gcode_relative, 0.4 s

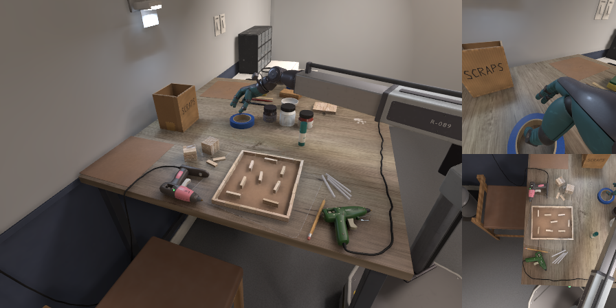R 477 -814 69, 62 3 -78, 5 -100 0, 60, tips 15 10 122, 24 85 123, 6 85 123, -9 31 78, -18 32 70. Camera 890 181 549, -29 -77 -56, -92 38 -5

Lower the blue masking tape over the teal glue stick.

G91 G1 X-4.8 Y-11.4 Z0.8 A0.1 B0.1 C6.2 S60.2
